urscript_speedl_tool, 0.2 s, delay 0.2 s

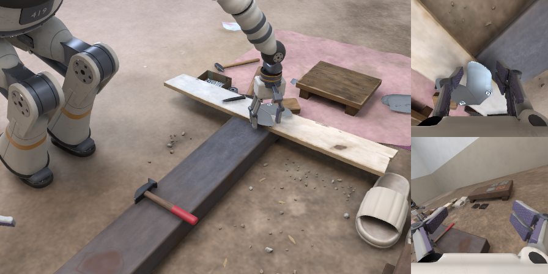R -335 613 446, 100 7 -5, -7 35 -93, 120. L 191 804 1110, 0 100 0, -98 0 -21, 67. Camera 908, 0 62 79, 100 0 0

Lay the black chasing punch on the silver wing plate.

speedl(in_tool([0.000, 0.000, 0.000, 0.00, 0.00, 0.00]), a=5) # right
rq_move(0) # right
speedl(in_tool([0.000, 0.000, -0.039, 0.00, 0.00, 0.00]), a=5) # left
rq_move(112) # left
